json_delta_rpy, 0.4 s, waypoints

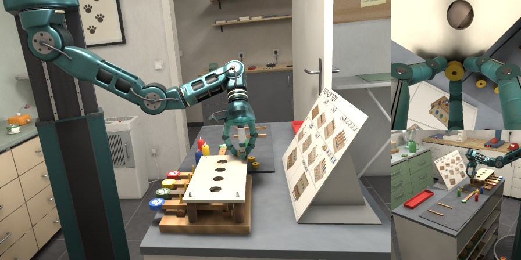R 309 486 113, -1 0 -100, -92 38 1, 26, tips 0 -22 153, 18 11 152, -18 10 153. Base. Camera 1151 66 466, -91 30 -28, 34 94 -10

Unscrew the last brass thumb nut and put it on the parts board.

{"arm": {"position": {"x": 0.6, "y": 0.1, "z": 0.4}, "rotation": {"roll": -0.2, "pitch": -0.2, "yaw": -6.1}, "grip": 0.04, "thumb": {"thumb_x": 0.0, "thumb_y": 7.9, "thumb_z": -2.6}, "index": {"index_x": -9.7, "index_y": -5.5, "index_z": -4.1}, "middle": {"middle_x": 10.0, "middle_y": -5.6, "middle_z": -4.9}}}
